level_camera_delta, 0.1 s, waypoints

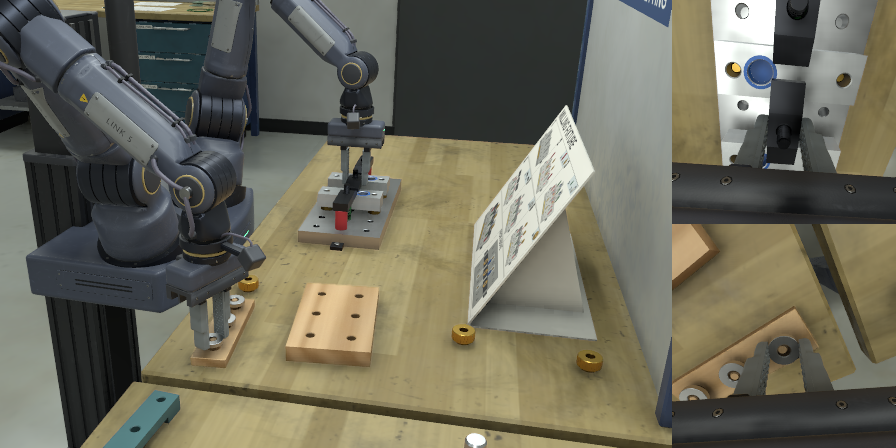R -166 524 875, 0 100 0, -57 0 -82, 28. L 47 480 1434, 0 100 0, -98 0 20, 29. Base. Camera 559, 1 38 93, 100 -1 0

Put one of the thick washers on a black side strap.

R514466541500500500490 L501483506500499500510
